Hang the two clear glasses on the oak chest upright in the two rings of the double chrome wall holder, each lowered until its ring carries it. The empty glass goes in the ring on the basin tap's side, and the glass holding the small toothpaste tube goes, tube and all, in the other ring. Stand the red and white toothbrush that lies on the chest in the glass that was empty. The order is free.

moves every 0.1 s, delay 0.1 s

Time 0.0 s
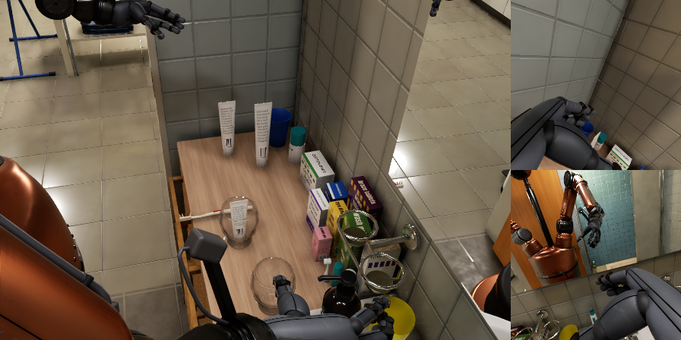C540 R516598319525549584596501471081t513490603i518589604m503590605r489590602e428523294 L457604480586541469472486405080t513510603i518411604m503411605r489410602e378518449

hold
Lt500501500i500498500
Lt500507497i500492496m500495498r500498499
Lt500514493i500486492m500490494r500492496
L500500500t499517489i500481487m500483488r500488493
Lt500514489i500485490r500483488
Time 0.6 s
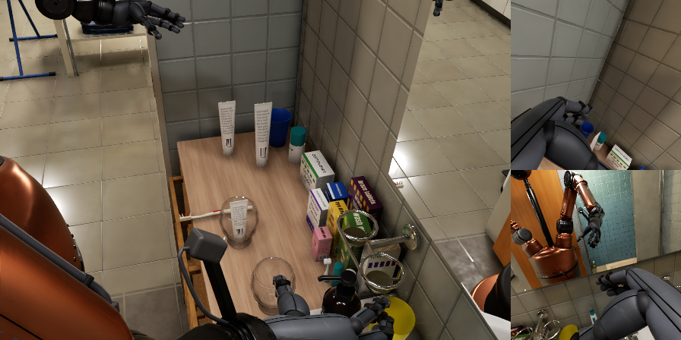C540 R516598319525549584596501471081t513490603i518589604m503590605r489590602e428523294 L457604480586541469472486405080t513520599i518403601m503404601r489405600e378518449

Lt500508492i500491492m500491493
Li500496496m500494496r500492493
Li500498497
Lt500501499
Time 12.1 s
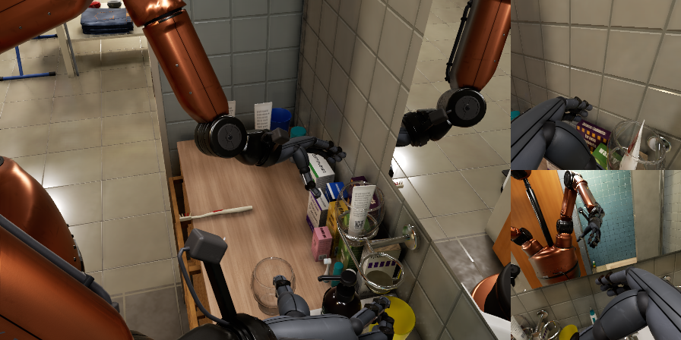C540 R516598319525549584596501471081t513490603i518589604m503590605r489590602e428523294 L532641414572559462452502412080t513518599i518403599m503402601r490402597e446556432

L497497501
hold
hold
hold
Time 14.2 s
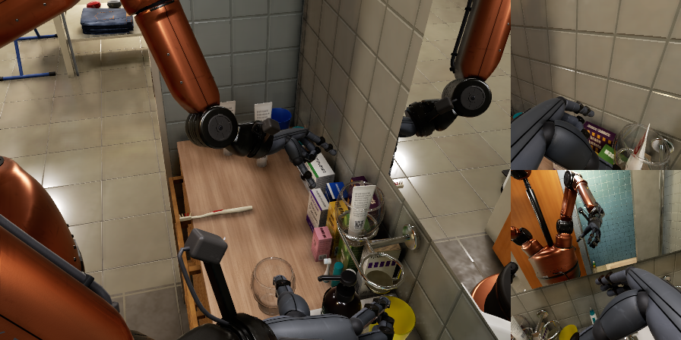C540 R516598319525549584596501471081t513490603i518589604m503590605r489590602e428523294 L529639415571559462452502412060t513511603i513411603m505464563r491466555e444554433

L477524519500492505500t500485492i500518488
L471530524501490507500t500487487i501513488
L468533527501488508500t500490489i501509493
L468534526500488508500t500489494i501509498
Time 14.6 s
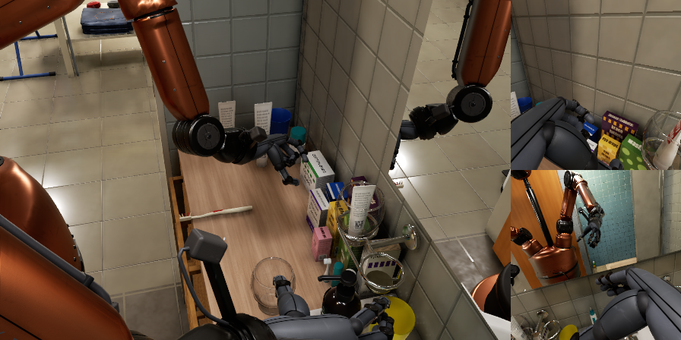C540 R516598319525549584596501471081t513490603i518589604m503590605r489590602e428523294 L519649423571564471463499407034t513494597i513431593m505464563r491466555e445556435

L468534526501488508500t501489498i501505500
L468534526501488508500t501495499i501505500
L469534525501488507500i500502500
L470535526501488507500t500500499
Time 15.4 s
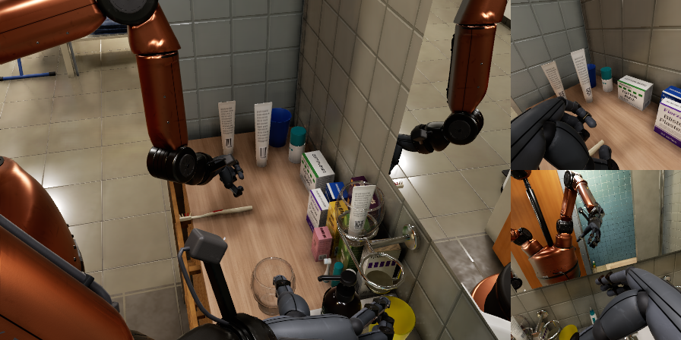C540 R516598319525549584596501471081t513490603i518589604m503590605r489590602e428523294 L491680447560580497499496400018t514482590i514440591m505464563r491466555e448572441

L474538523501488508500t500499500i499498501r500500501
L476538520501488507500i499497501m500500501r500500501
L482532515500491506500i500498500
L489523509500494504500
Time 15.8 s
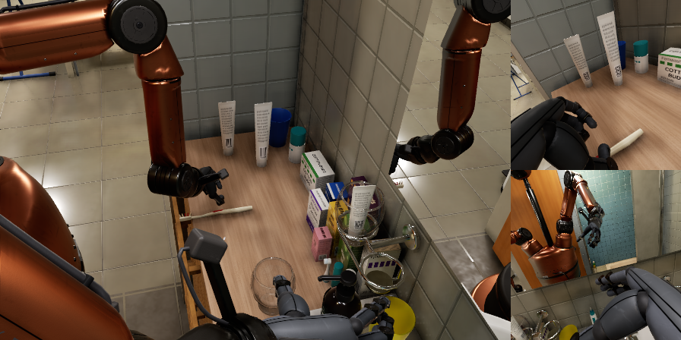C540 R516598319525549584596501471081t513490603i518589604m503590605r489590602e428523294 L480698458550586508518499402015t514481590i514441592m505464562r492466555e449586444

L495512504500496502500
L499504501
hold
hold
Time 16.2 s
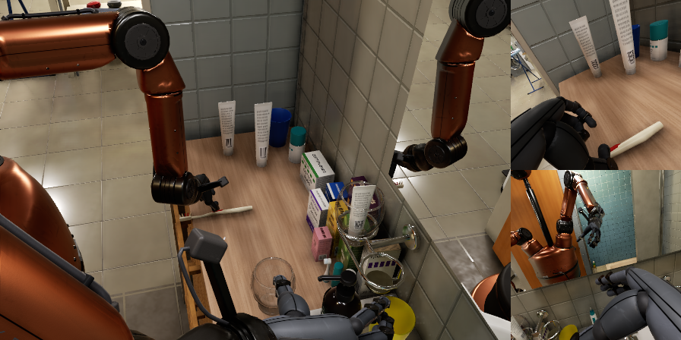C540 R516598319525549584596501471081t513490603i518589604m503590605r489590602e428523294 L477704461546588511524500403016t514481590i514440591m505464562r492466555e449592444

L498511498500503500500
L496521497500505500500
L496522498500504500500
L497518498
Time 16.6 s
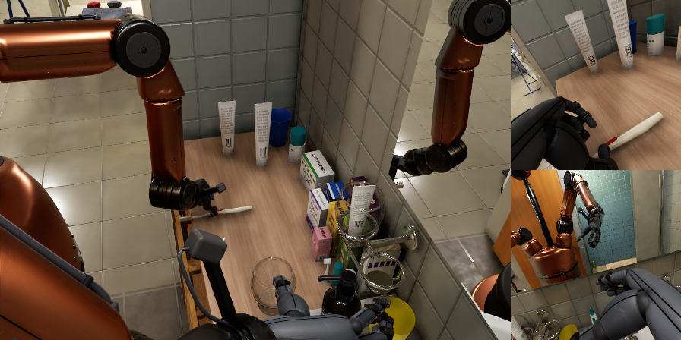C540 R516598319525549584596501471081t513490603i518589604m503590605r489590602e428523294 L476709460546588510521500402016t514481590i514440591m505464562r492466555e449596443

L499515499500501500500
L500512500
L499507500
hold
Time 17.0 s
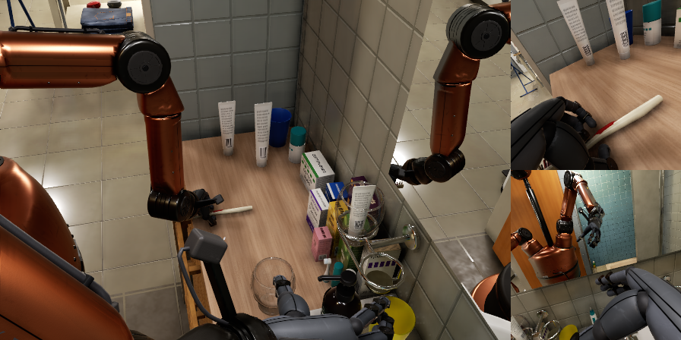C540 R516598319525549584596501471081t513490603i518589604m503590605r489590602e428523294 L475716459546588509519500402016t514481590i514441591m505464562r492466555e448603443

Lt500496501i500504501
hold
Li500504501
Li500505500
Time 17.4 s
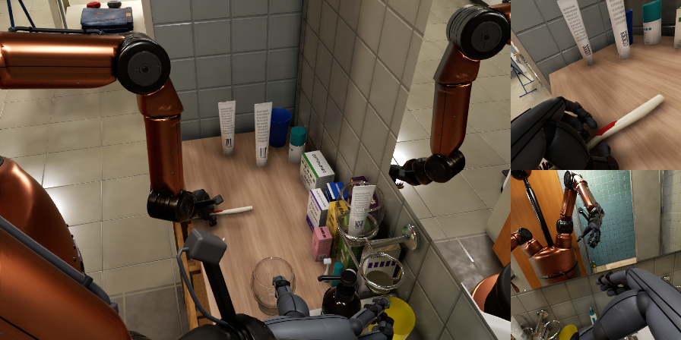C540 R516598318525549584596501471081t513490603i518589604m503590605r489590602e428523294 L475716459546588509518500402013t515479590i514443591m505464562r492466555e448603443

L500503500t499497500
Lt499501500i500505500
Lt499502500i501504500
Li500504500
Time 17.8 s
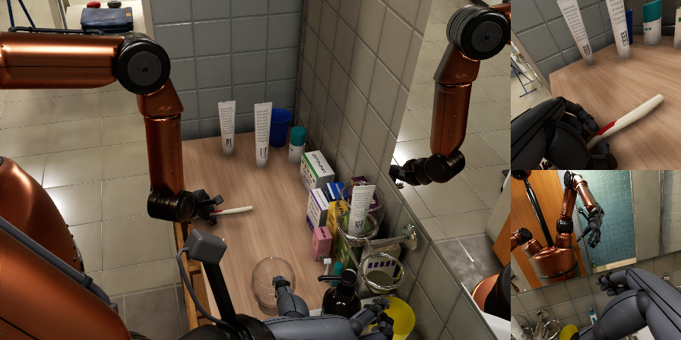C540 R516598318525549584596501471081t513490603i518589604m503590605r489590602e428523294 L475716459546588509519500402009t515477590i515448591m505464562r492466555e448603443

Li500504501
Li500504501
Lt499501501i500504501
Li500505500
hold
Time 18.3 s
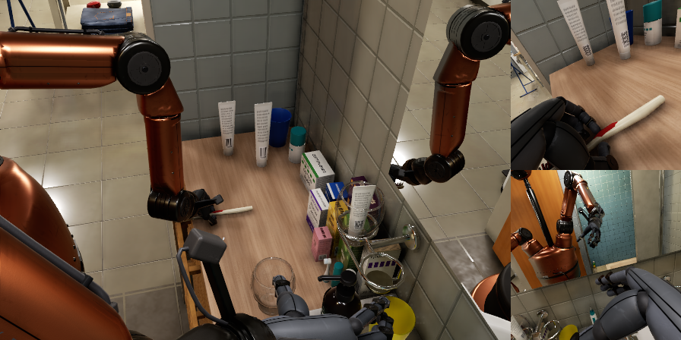C540 R516598319525549584596501471081t513490603i518589604m503590605r489590602e428523294 L475716460546588509519500402008t515479590i515453592m505464562r492466555e448603443

Lt499499500i500501499
Lt500496499i501502498m500499499r500500499
Lt500493499i501505497m500500497r500500497
hold
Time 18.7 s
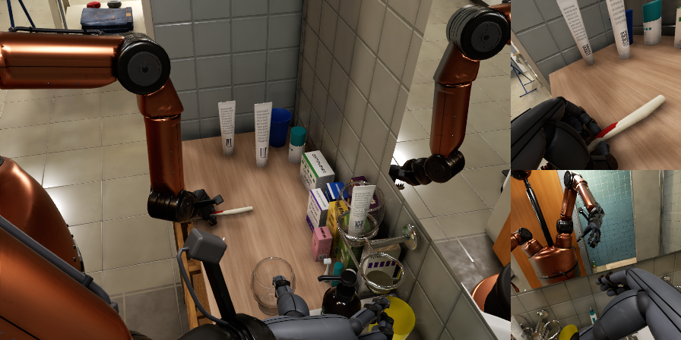C540 R516598318525549584596501471081t513490603i518589604m503590605r489590602e428523294 L475716459546588508519500402005t515478589i516456591m505464562r492466555e448603443

Lt499495499m500500497
Li501506498m500500497r500500498
Lr500500498
Lm500500497r500500498
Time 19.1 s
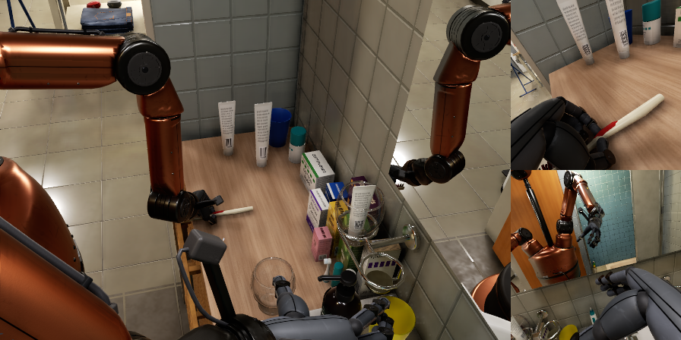C540 R516598318525549584596501471081t513490603i518589604m503590605r489590602e428523294 L475716459546588508518500402001t516474590i516456591m505464558r492466552e448603443

L500500501t499496498r500500498
L500495501
L500489500i501506496m500500498r500499498
L500486499501501500500t500498499i501505497
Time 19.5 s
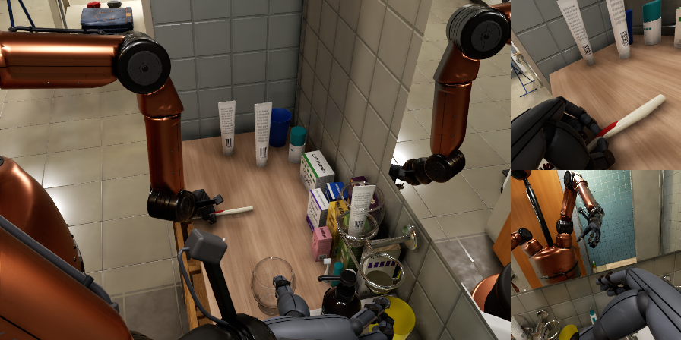C540 R516598319525549584596501471081t513490603i518589604m503590605r489590602e428523294 L475715459546588508519500402001t515474590i516456592m505464555r492466550e448602443

L501484498503504502500t500500499i501503498m500499499
L503481497505508505500m500499501r500499500
L506476494508512509500
L510470490511516511500m500500502r500500501
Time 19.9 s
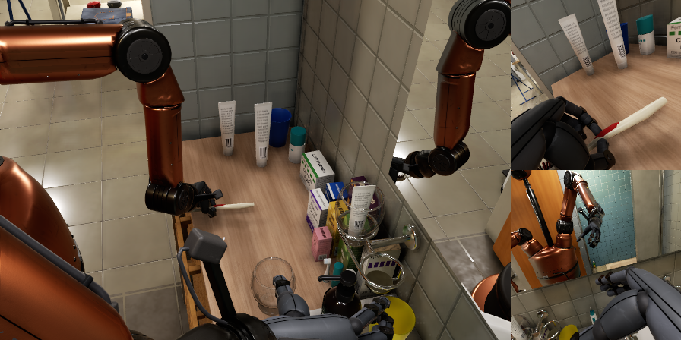C540 R516598319525549584596501471081t513490603i518589604m503590605r489590602e428523294 L475708459544590509512505401002t515475590i516456592m505463554r492465548e450595441

L513467486513518512500
L515466482513519513500
L517466479512519513500t499498499i500504498
L520467477513519513500t500499499i500503498
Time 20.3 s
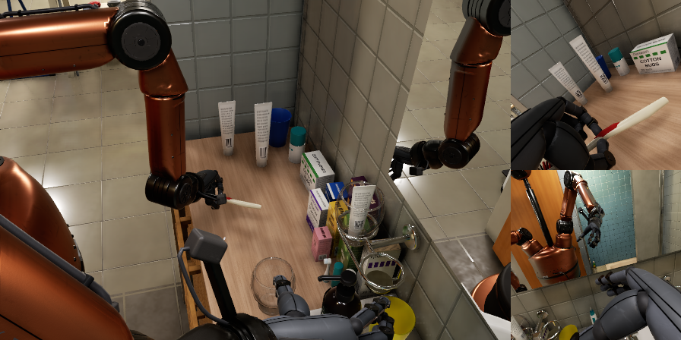C540 R516598319525549584596501471081t513490603i518589604m503590605r489590602e428523294 L481694453530594516483522404003t515475590i516456591m505463556r492465549e453583431

L522468474513519513500
L523468471513519513500
L525470470512519513500e497478474
L525474470512519513500e496482476
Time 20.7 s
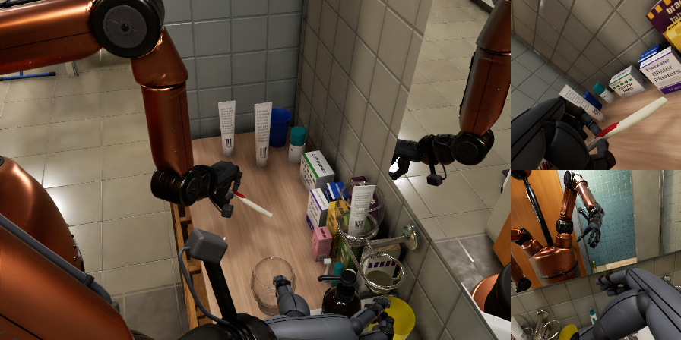C540 R516598319525549584596501471081t513490603i518589604m503590605r489590602e428523294 L489680442518594528451533420002t515475590i516456591m505463556r492465549e453571417

L524477470513519512500e496485475
L523479471513519512500
L522482472513519513500
L520485474512519513500
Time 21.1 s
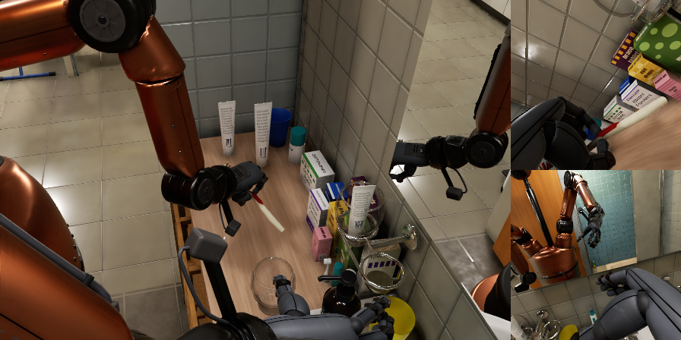C540 R516598319525549584596501471081t513490603i518589604m503590605r489590602e428523294 L500669429511590542424535445002t515475590i516456591m505463556r492465549e451564406

L518488477512519513500
L517490479513519512500
L514492480513519512500
L513494481512519513500
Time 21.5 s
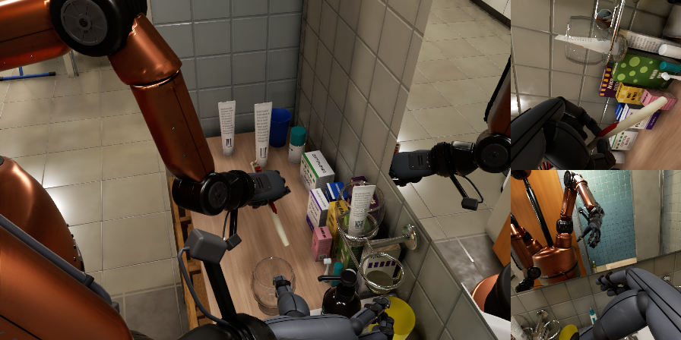C540 R516598319525549584596501471081t513490603i518589604m503590605r489590602e428523294 L508663419508582556406526477002t515475590i516456591m505463556r492465549e450561398

L512496484512519513500
L510497486512519512500
L507498488511517511500
L505498491508513508500
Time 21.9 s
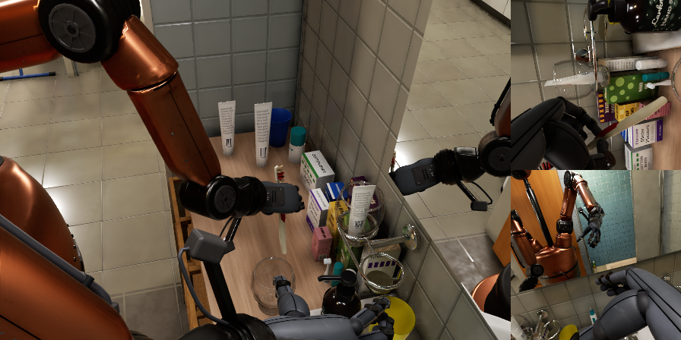C540 R516598319525549584596501471081t513490603i518589604m503590605r489590602e428523294 L514661412512572568401508509002t515475590i516456591m505463556r492465549e448560393

L503499495505508505500
hold
L500500500
hold
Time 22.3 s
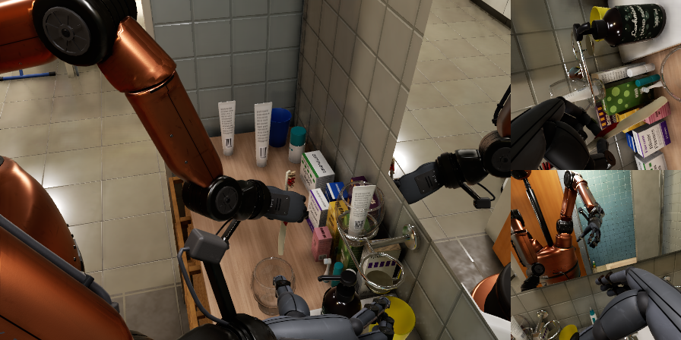C540 R516598319525549584596501471081t513490603i518589604m503590605r489590602e428523294 L515660409515567573403498522002t515475590i516456591m505463556r492465549e448560391

hold
L499510496
L498522492
L498530491501500500500
L498533491
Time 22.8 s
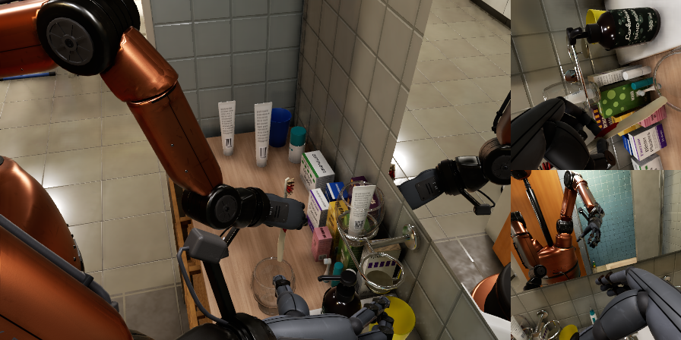C540 R516598319525549584596501471081t513490603i518589604m503590605r489590602e428523294 L515665408515567572402498522002t515475590i516456591m505463556r492465549e449564390

L497535491
L497534492
L498528494
L498521495
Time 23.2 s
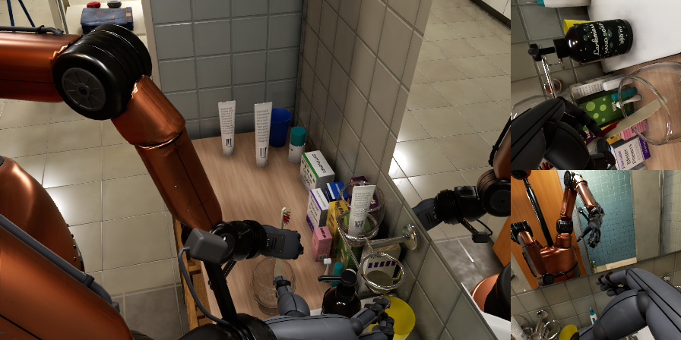C540 R516598319525549584596501471081t513490603i518589604m503590605r489590602e428523294 L514680404515566573402498522002t515475590i516456591m505463556r492465549e451578386

L498517496
L499515496i501502499
L500508498i500501500
Lt500501500i500499500
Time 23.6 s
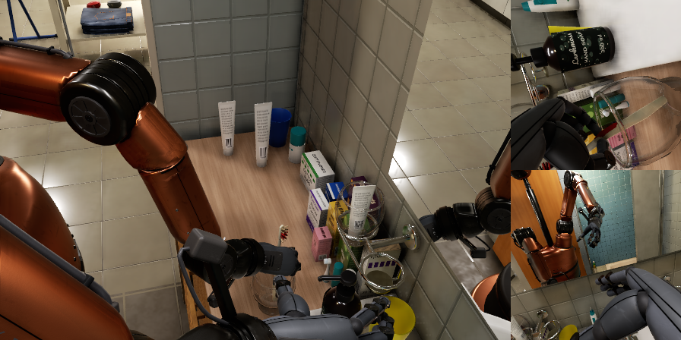C540 R516598319525549584596501471081t513490603i518589604m503590605r489590602e428523294 L513688402515567573402498522003t515475590i516456591m505463556r492465549e451586385

L499502500t500504500i500497500
L499502500500500501500t499506500i499495499
Lt499507501i498487500m500501502r500501503
Lt499504501i498486500m500501504r500501504
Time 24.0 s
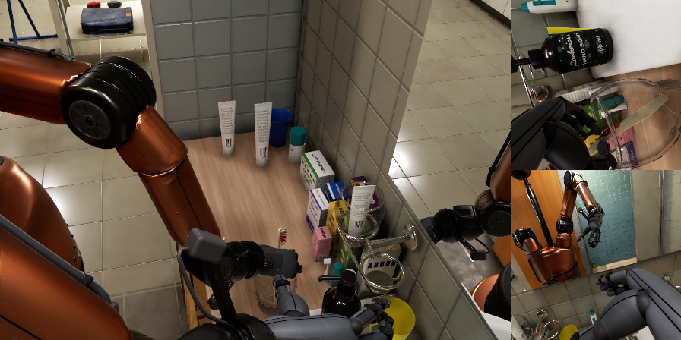C540 R516598319525549584596501471081t513490603i518589604m503590605r489590602e428523294 L513689402515567573402498522007t515478590i516453591m505463556r492465549e451586385

Li498487500m500500504r500501504
L500499500t500501500i499492500m500500504r500500503
L499493495t501500500i500499501r500500502
L498485490t501497499i501505500m500500501
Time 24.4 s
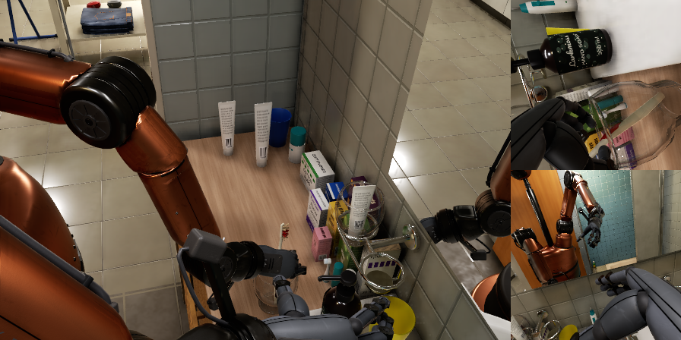C540 R516598319525549584596501471081t513490603i518589604m503590605r489590602e428523294 L513689402515567573402498522017t513482591i514440590m505464560r492466554e451586385

L497479485t501494498i501509498m500500498r500500498
L496476483t501493498i501507498m500500497
L496476484t500498501i499499501m500500501r500500501
L497480486t500501501i500499501
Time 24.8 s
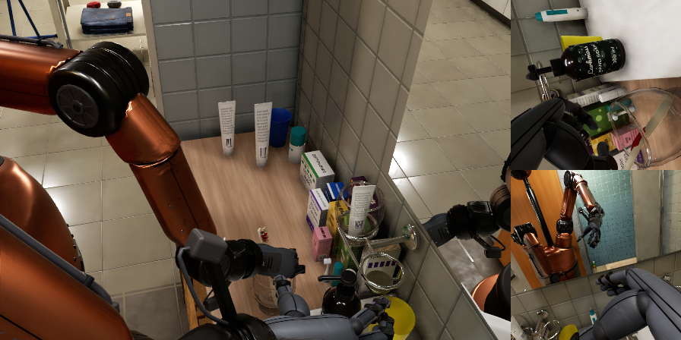C540 R516598319525549584596501471081t513490603i518589604m503590605r489590602e428523294 L512682397515567573402498522011t514478589i515446590m505464560r492466554e450579382

L499488491i500497502m500500502
Li500498501m500499501
hold
Lm500500501
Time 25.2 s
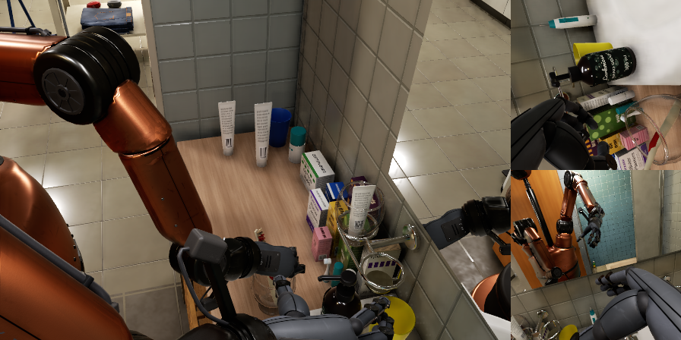C540 R516598318525549584596501471081t513490603i518589604m503590605r489590602e428523294 L511675392515567573402498522011t514478590i515444591m505464562r492466555e448574380

hold
Rt500497499i500504498m500501499
Rt500490495i500511494m500507496r500504498
Rt500484491i500515491m500515491r500511494
Rt499484488i500518486m500516489r500514491
Rt499489490i500514489r500514490
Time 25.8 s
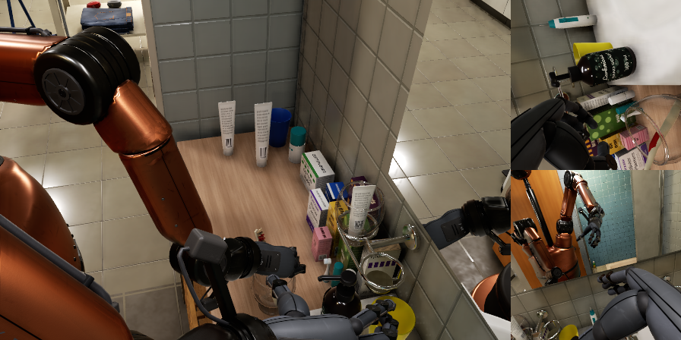C540 R516598319525549584596501471081t513480599i518596601m503597601r489594600e428523294 L511675392515567573402498522012t514478590i515443592m505464563r492466555e448574380

Rt499494494i500508492m500508494
Rt501497497r500507494
Ri500501499m500503498
R499501501 L499499501499500500500
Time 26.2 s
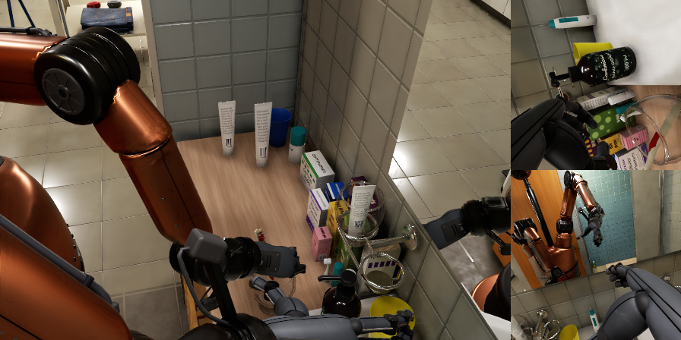C540 R516598319525549584596501471081t512469589i518610590m503610592r489609590e428523294 L511675392515567573402498522012t514478590i515443592m505464563r492466555e448574380

R497509507499501500500 L497496506496497497500
R494519515499502501500 L495493512493494495500
R491529524499503501500 L493490520489491492500
R489537531498504501500 L491487526485489490500
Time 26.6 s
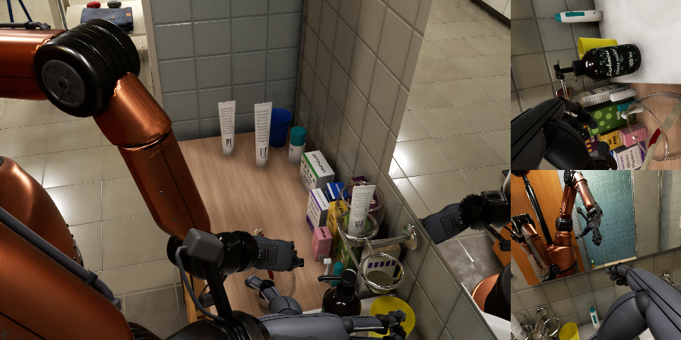C540 R515602322526549583595501469081t513469589i518610590m503611591r489611588e429524294 L510673394514570570402503518012t514478590i515443592m505464563r492466555e448571382

R488540534498505501500 L489486528484488489500
R488541534498505500500 L489486528484487489500
R488542532498505500500 L489486528483487489500e501483534
R488542531497505501500 L489486528483487489500
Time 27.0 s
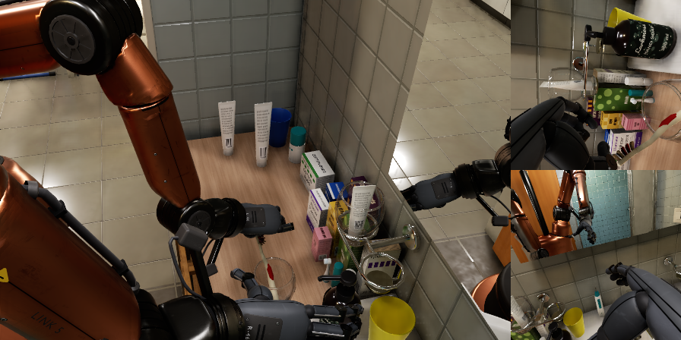C540 R510619336531552580593501463081t513469589i518610590m503611591r489611588e441529298 L505668405515583554402520497012t514478590i515443592m505464563r492466555e449562393

R488541532497505501500 L489487528484487489500
R489541533498505501500 L488487528484487489500
R490542532498505501500e536537535 L488486528483487489500
R490542533498505501500 L488486528483487489500
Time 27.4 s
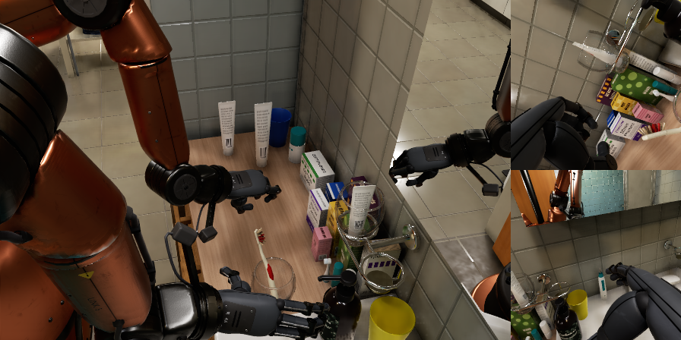C540 R505638350536555575590501456081t513469589i518610590m503611591r489611588e457542308 L501662417521591535410532471012t514478590i515443592m505464563r492466555e448555408

R490542533498505501500 L488487528484487489500
R491542533498505501500 L488488527484488489500
R492542533498505501500 L488487527484488489500
R493542532498505501500 L488487528483487489500
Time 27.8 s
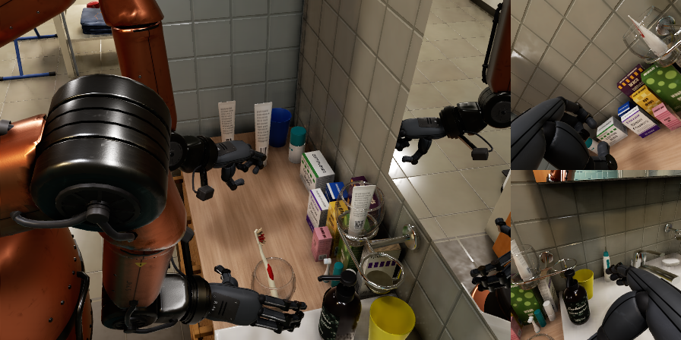C540 R502657365541558571586501449081t513469589i518610590m503611591r489611588e470561324 L496656429532593516424535445012t514478590i515443592m505464563r492466555e444550423

R495542532498505501500 L488487528483487489500
R496540530498505501500 L488488528484487489500
R499532523498504500500 L487488528484487489500
R501523515499503500500 L487488527484488489500
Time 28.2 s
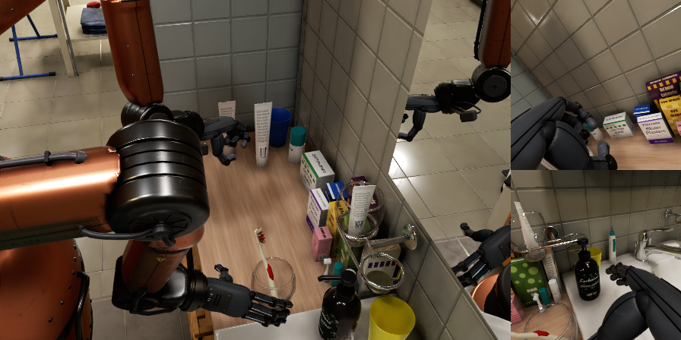C540 R500676379545561565582501443081t513469589i518610590m503611591r489611588e474581339 L491650441546589500443529423012t514478590i515443592m505464563r492466555e438546438

R501512508 L488488526484488489500
L488488526483487489500
L487488526483487489500
L488489526485488489500
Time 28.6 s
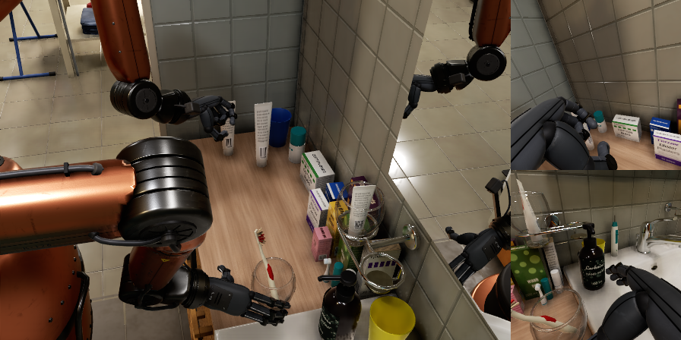C540 R500683383547561564580500440081t513469589i518610590m503611591r489611588e474588343 L486645452561579489464515408012t514478590i515443592m505464563r492466555e428543450

L491491520488491492500
L493494513492494495500
L497496507496497497500
hold
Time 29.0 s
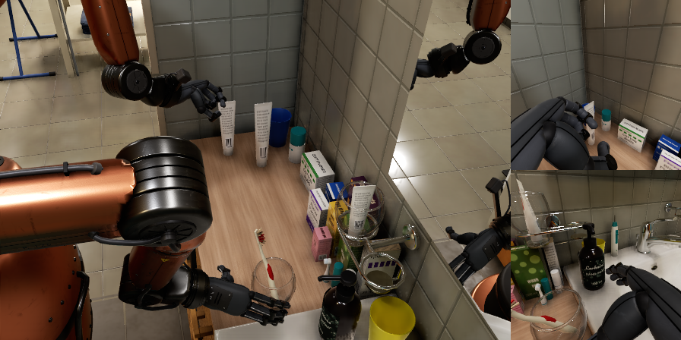C540 R500683383547561564580500441081t513469589i518610590m503611591r489611588e474588343 L482640461572568485478501402012t514478590i515443592m505464563r492466555e420541457

L500500500
hold
R501500501
R505505506
R509510511t500503503i500494505m500494504r500495504
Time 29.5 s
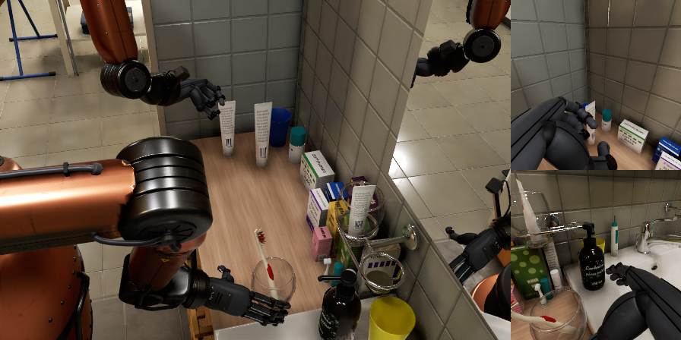C540 R500683383547561564580500440081t513469589i518610590m503611591r489611588e474588343 L482640461573567485479500402012t514478590i515443592m505464563r492466555e420541458

R512515515t500505504
R514517517t500504504i500494505m500495504r500495504
R513516517t500503503i500496503m500496504r500496504
R511514516m500497502
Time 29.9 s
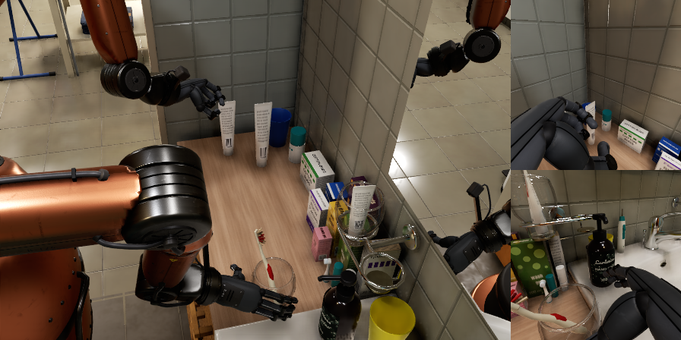C540 R506689389547561564580500440081t513472592i518605595m503605595r489606591e473593346 L482640461573567485479500402012t514478590i515443592m505464563r492466555e420541458

R509512513t500502501m500498501
R507509509r500499500
R503504505t500503501i500497501m500498501
R500501501t500500501i500500499m500501500
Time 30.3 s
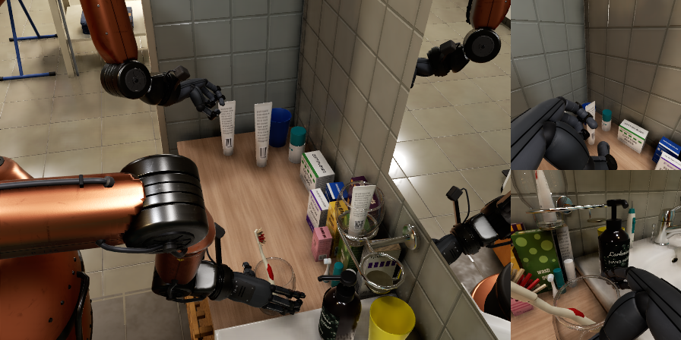C540 R510694395547561564580500440081t513475594i518602596m503602597r489603594e472599350 L482640461573567485479500402012t514478590i515443592m505464563r492466555e420541458

Rt500501501i500498501m500499500
Rt500507504i500494503m500498501r500494505
Rt500518508i500487506m500494502
R500500500t500499500i500498502m500497503r500496503
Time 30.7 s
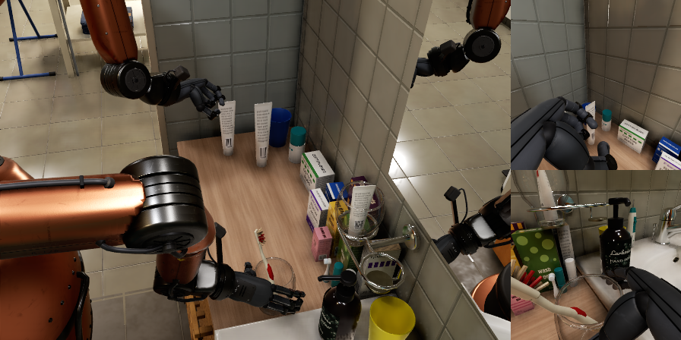C540 R510694395547561564580500440081t513476596i518600597m503602597r489603594e472599350 L482640461573567485479500402012t514478590i515443592m505464563r492466555e420541458

Rt500497500i500494505m500490507r500487505
Rt500491495i500494504m500490506r500486504
Ri500488504m500488504r500488503
Ri500498501m500488501r500488501
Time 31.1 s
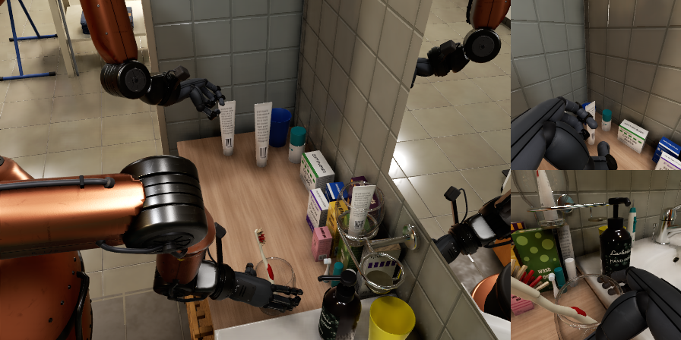C540 R510694395547561564580500440081t513479598i518592603m503592604r490589602e472599350 L482640461573567485479500402012t514478590i515443592m505464563r492466555e420541458

Ri500504499m500487500r500495500
Rt500506503i500498500m500499500r500499500
Rt500521508i500486503m500498501
Rt501534510i499479504m500492501
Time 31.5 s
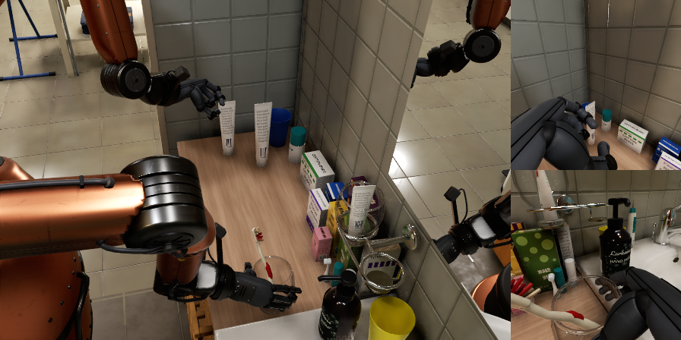C540 R510694395547561564580500440081t513477596i518587605m503582605r490580602e472599350 L482640461573567485479500402012t514478590i515443592m505464563r492466555e420541458

Rt501533509i499481503m500489500
Ri499480503
Ri499478503m500487500r500494500
Rt503531508
hold
